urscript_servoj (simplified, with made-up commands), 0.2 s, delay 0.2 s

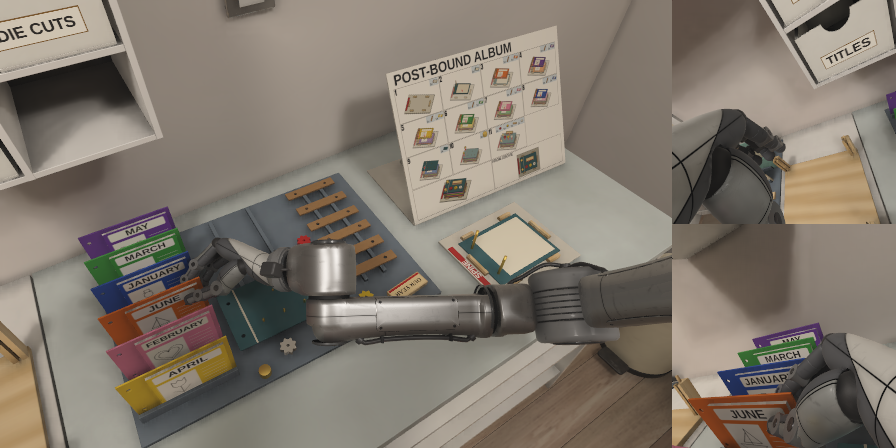R joints 18 20 -36 90 -9 -28 103, 701 -74 871, 40 75 -53, 91 -41 11, 0, tips 17 42 134, 24 59 136, 6 59 135, -11 58 132. L joints 64 64 -48 117 58 -85 63, 673 251 1166, 0 0 -100, -100 0 0, 104, tips 9 10 133, 25 -112 135, 7 -113 135, -11 -113 131. Torso joints 788. Base. Camera 280 118 1473, 40 -54 -74, -81 -59 0
right: servoj([0.3078, 0.3543, -0.6355, 1.5708, -0.1598, -0.4846, 1.7999])
right: rq_move(254)
right: set_thumb([0.017, 0.042, 0.134])
right: set_index([0.024, 0.059, 0.136])
right: set_middle([0.006, 0.059, 0.135])
right: set_ring([-0.011, 0.058, 0.132])
left: servoj([1.1216, 1.1168, -0.8387, 2.0480, 1.0199, -1.4914, 1.0999])
left: rq_move(0)
left: set_thumb([0.009, 0.010, 0.133])
left: set_index([0.025, -0.112, 0.135])
left: set_middle([0.007, -0.113, 0.135])
left: set_ring([-0.011, -0.113, 0.131])
set_torso([0.788])
set_base([0.000, 0.000, 0.0000])

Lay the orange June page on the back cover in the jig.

right: servoj([0.3162, 0.3970, -0.6533, 1.6243, -0.1440, -0.5220, 1.8270])
right: rq_move(255)
right: set_thumb([0.023, 0.083, 0.111])
right: set_index([0.020, 0.035, 0.123])
right: set_middle([0.006, 0.047, 0.129])
right: set_ring([-0.011, 0.051, 0.129])
left: servoj([1.1224, 1.1172, -0.8383, 2.0486, 1.0206, -1.4922, 1.1002])
